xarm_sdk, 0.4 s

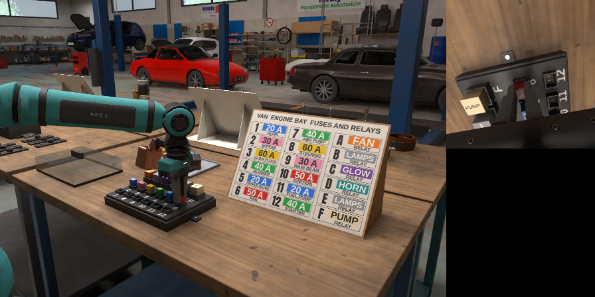R 469 -250 62, 0 0 -100, -100 -3 0, 13. Base. Camera -164 -961 483, 72 63 -28, 65 -76 -1
arm.set_servo_cartesian([469.2, -249.8, 62.3, 180.0, 0.1, -88.3])
arm.set_gripper_position(100)
base.move(0.0, 0.0, 0.0)

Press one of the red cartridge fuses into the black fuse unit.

arm.set_servo_cartesian([469.3, -250.0, 62.8, 179.9, 0.1, -88.3])
arm.set_gripper_position(216)
base.move(0.0, 0.1, 0.0)
